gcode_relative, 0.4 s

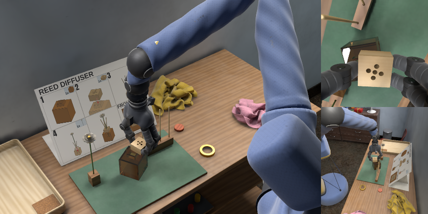R 550 -506 152, 1 0 -100, -92 40 -1, 39, tips 0 -31 175, 15 31 177, -15 31 177. Base. Camera 203 582 1263, 19 -75 -64, -97 -24 0

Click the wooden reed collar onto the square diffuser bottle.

G91 G1 X21.5 Y2.9 Z1.8 A-0.1 B0.0 C12.0 S24.8
